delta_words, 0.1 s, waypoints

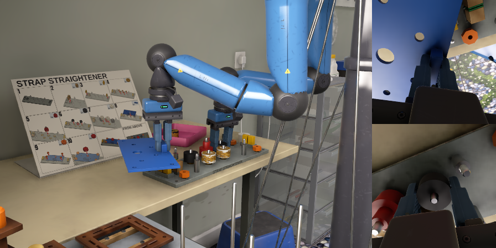R 114 379 1260, -6 99 8, 83 0 56, 43. L -60 300 996, 0 100 0, 97 0 26, 13. Base. Camera 404, 0 24 97, 100 0 0

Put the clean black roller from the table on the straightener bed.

R down 1 away 1 ccw 1 open 14 L up 1 away 1 tipaway 0 close 13 B500500500
